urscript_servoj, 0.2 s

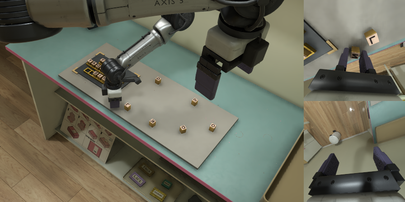R joints 113 4 -98 57 112 -97 53, 607 6 688, 0 0 -100, 0 100 0, 94. L joints 11 40 -101 109 4 -67 -24, 58 167 41, 0 0 -100, 85 -52 0, 31. Torso joints 730. Base. Camera 825 -394 1082, -47 48 -74, 67 74 6
servoj([1.9651, 0.0748, -1.7085, 0.9962, 1.9583, -1.6969, 0.9185]) # right
rq_move(0) # right
servoj([0.1905, 0.7044, -1.7673, 1.8985, 0.0666, -1.1746, -0.4261]) # left
rq_move(171) # left
set_torso([0.730])
set_base([0.000, 0.000, 0.0000])

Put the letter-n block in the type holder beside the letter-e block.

rq_move(255) # left
